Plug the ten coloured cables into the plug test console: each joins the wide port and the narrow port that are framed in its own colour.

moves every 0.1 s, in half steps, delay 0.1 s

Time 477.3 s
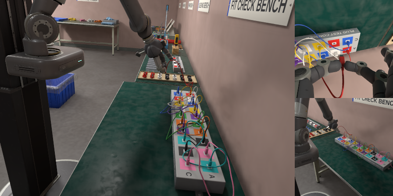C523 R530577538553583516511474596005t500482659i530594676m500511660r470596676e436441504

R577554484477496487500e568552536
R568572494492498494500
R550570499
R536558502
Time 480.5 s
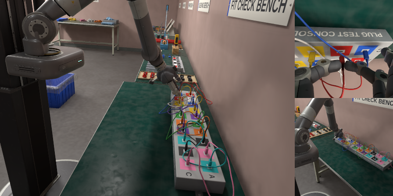C523 R550609535560579513499485599005t500482659i530594676m500511661r470595677e470467501

hold
R500504500
R500510500
R500510500
R500508500
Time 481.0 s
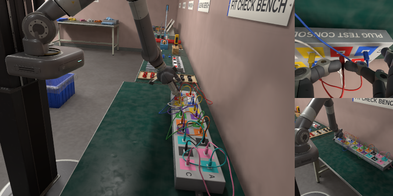C523 R550610536560579513499485599005t500482659i530594676m500511661r470595677e470468501

R500506500
R500506500
R500506500
R500508500t500508496m500489494
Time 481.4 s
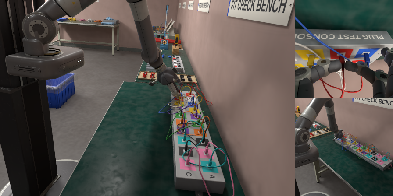C523 R550611536560579513499485599005t500482659i530594676m500511661r470595677e471469501

R500508500498500500500t500509495m500487493
Rt500510494m500485492
R498504502500500500500t500511494m500484491
Rt500512493m500482489e503502490
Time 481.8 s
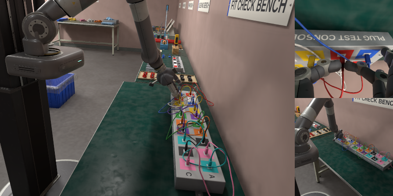C523 R550612535560579512499486599005t500483659i530594676m500511661r470595677e471469502

R500502500
Rt500513493
hold
hold
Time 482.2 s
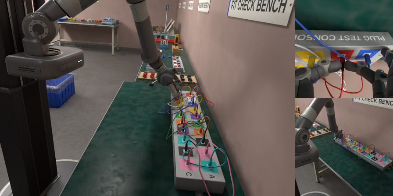C523 R550612535560579512499486599004t500483659i530594676m500511661r470595677e472470501

hold
hold
hold
R500502500
R500502498
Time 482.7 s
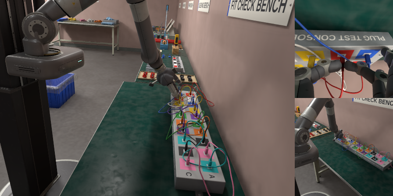C523 R550612535560579512499486599004t500483659i530594676m500511661r470595677e472469501

hold
R500504500
hold
hold
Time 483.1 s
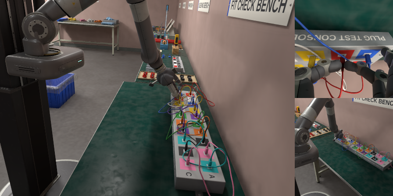C523 R550612535560579512499486599004t500483659i530594676m500511661r470595677e472470500

R500500500
R500496498
R498494498502508494500t500512493m500483490
R496496496503514488500t500508495i500499501m500488493r500499500
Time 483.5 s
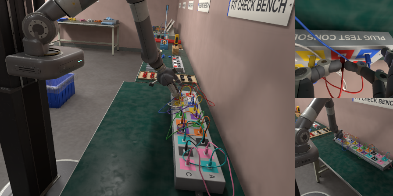C523 R551611535561579512500486599004t500483660i530594676m500511661r470595677e471469501

R496502498501508490500m500489494
Rt500509495i500500501m500487493
R500504500t500508495m500489494
R498506502t500507496m500490495
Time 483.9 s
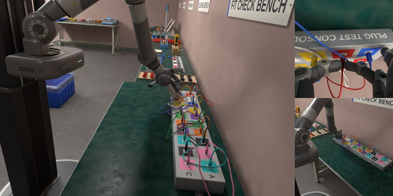C523 R550611534566575509504484599004t500483660i530594677m500510661r470593677e472470501

R498506502i500500499
R500506500t500508495i500501499m500489494r500501500
Rt500509495i500501499m500487493
Rt500510494m500486492
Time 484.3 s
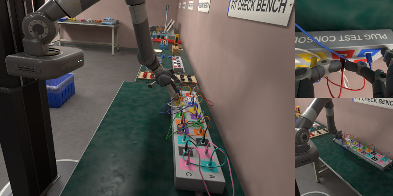C523 R550612535566575509504485599004t500483660i530594677m500511661r470594677e472471501

Rt500511493m500484490
Rt500512492m500482489
Rt500513492
R498500500t500512493m500483490
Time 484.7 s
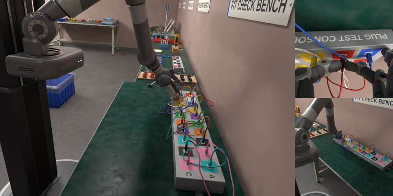C523 R550612535566575509504485599004t500483659i530595676m500511661r470595677e472471501

R498494500500502502500t500511493i500499500m500484490
R500480500t500510494m500486492
R500466500t500507496m500491495r500499500
R500444500t500506496m500492496
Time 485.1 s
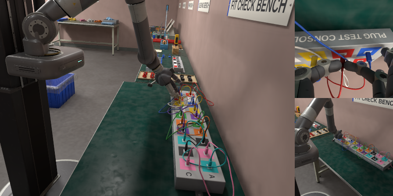C523 R550610535565575509505484599004t500483660i530594676m500510661r470595677e471469502

R494430502502502502500i500501500r500500499
R474432509506500508500r500501499
R453446515513500517500i500501500r500502499
R443464519524502531500i500501500
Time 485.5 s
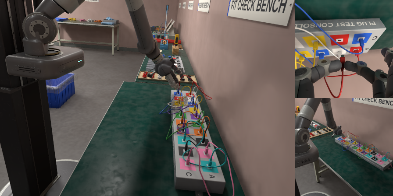C523 R547597536563577510505482598004t500483660i530595676m500511661r470594676e461458502

R441480521532502542500t500507496m500490495
R447492519535502548500m500489494
R453500519533502550500t500509495i500499500m500488493
R457510518531502554500t500509494m500487492r500499500
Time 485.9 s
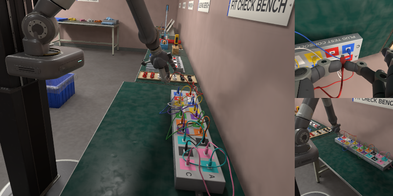C523 R533591541536588530517462591004t500483660i530596676m500510661r470595676e456451492

R459520516529504559500t500510494m500486492
R465528514527504561500
R467536516523502563500
R467540516519502563500
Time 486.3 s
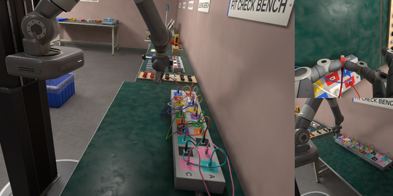C523 R523596545499588548537456582004t500483660i530595676m500510661r470594676e467461490

R465542516517502563500
R461546518515500563500
R459550520511498561500
R457556520507498556500
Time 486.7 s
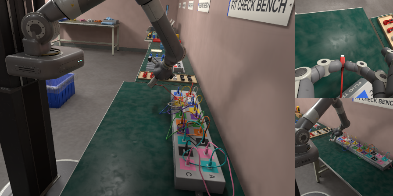C523 R515603549464574557555467577004t500483660i530595676m500510661r470594676e479477490

R455562520507498548500
R465568516503498528500t500509495i500499500m500488493r500500501
R481570511503500510500t500506496m500491495
R490560507
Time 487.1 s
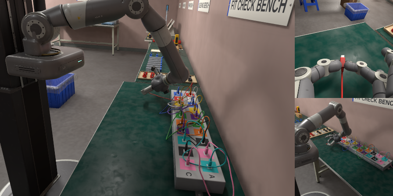C523 R506617553441555559562484577004t500483660i530595676m500511661r470595676e489501491

R496548500t500505497i500501500m500493496
R498526500t500502499i500501500m500497499
Rt500499500m500501500
R500510502494500502500t500498500i500499500m500502500r500499500
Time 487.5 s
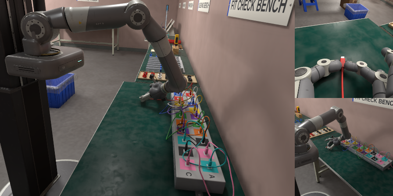C523 R504626554441554560562481577004t500483659i530595676m500511661r470596676e491509491

Rt500496500m500504500
Rt500495500m500505500
Rt500492499i500513493m500510499r500514493
Rt500495499i500521489r500517491
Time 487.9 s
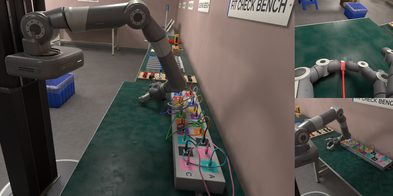C523 R504626554442555561561480576012t500479659i530594676m500515661r470596676e491509490

R502506498t500498499i500518490m500506499r500522486
Ri500518488r500517488
Ri500512491r500516488
Ri500510492r500512490
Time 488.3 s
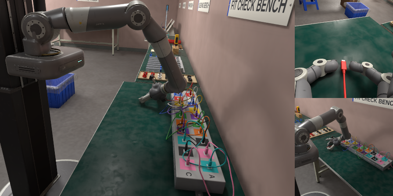C523 R504627554441555559562483577022t500476658i530614665m500522660r470616664e491509491

Rr500504496
R500496500r500499500
R500494500
R500492500i500501499
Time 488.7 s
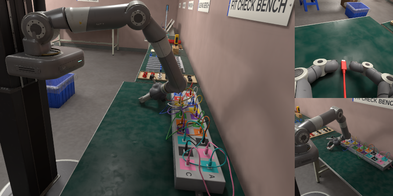C523 R504627554441555559562484577022t500476658i530624658m500522660r470625656e491509492

R500492500
R500494500
Rr500500501
hold
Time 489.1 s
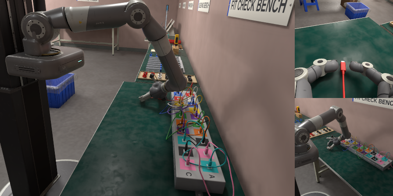C523 R504625554441555559562484577022t500476658i530625657m500522660r470624656e490508492

Rr500500501
hold
R502500500496506498500e497488512
R506502498490510495500r500501499
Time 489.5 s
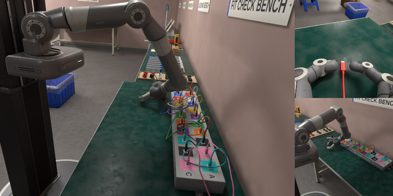C523 R504625554441555559562484577022t500476658i530625657m500522660r470624658e490508491

R506500498486514493500
R506500498484516493500
R504500498484516493500
R502500500486516493500
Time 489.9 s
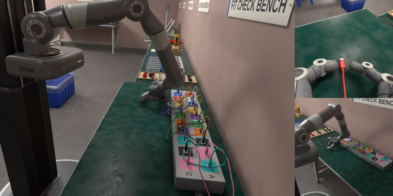C523 R506626554451564558570489571022t500476658i530625657m500522660r470623658e487498495

R500500500490514493500
R500502498492510494500
R500504500494506496500
R502504500
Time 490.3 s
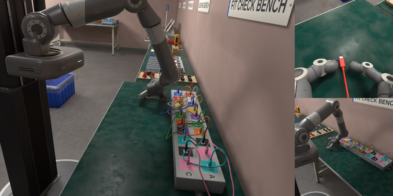C523 R506626553459571557576491564022t500476658i530625657m500522660r470623658e485493497

R500504498
hold
Rt500504500m500497500
Rt500505500m500495500
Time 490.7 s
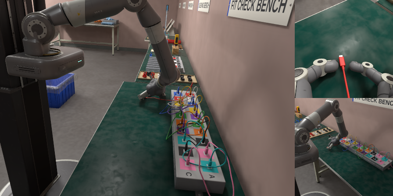C523 R507627553460572557576491564022t500476658i530625657m500522660r470623658e485493497

Rm500495500
R500500500500502500500t500504500m500495500
Rt500503500m500495500
Rt500503500m500495500
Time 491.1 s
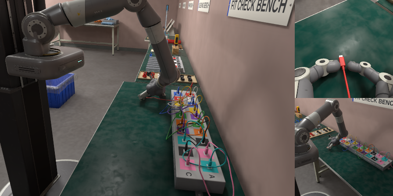C523 R507627553460572557577491564013t500481658i530625657m500517660r470623658e485493497

Rt500504500m500495500
Rt500500499m500499499
Rt500501498i500498502m500497498r500500499
Rt500503497i500494505m500494496r500496503
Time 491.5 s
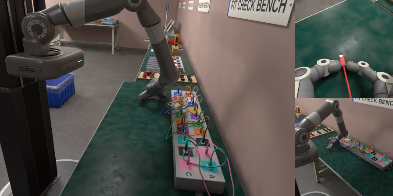C523 R507627553460572557577491564008t500482659i530625657m500514661r470623658e485493497

Rt500504497i500493506m500493496r500492506
Ri500492506r500491507
Rt500505497i500492506m500493497r500492506
Ri500492506r500493505
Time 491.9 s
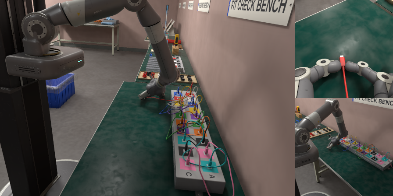C523 R507627553461572558577490563007t500482658i530617663m500512659r470616665e485493497

Ri500492505r500494505
Ri500492505r500494504
R496496500t500507496i500492505m500491496r500496503
R496478500t500511494i500492505m500485492
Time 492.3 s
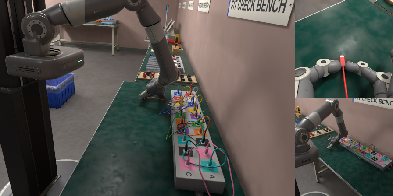C523 R507627554462572558577490563006t500482658i530608669m500512659r470614666e485492496

R500456498498498498500i500492505r500494504
R504434498497496488500t500510495i500492504m500487494r500497502
R510426495495494474500
R521430489492490460500t500510494i500496502m500486493r500498501
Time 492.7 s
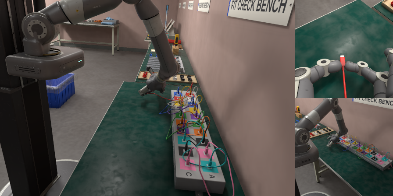C523 R507615553465575556575486565005t500483658i530598675m500512659r470608670e478478496

R533438482487486451500t500511493i500497501m500485491
R537446480485484447500t500512493m500484491
R537452480481482447500r500497502
R537456482477480447500r500497502
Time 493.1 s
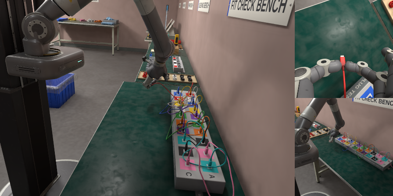C523 R514604550488587548561469573005t500483658i530594676m500512659r470606671e468464496

R537458484475480447500e437446527
R535460482471480449500r500499500e438454535
R537462482469480450500e440466543
R543468480465480452500e445478557
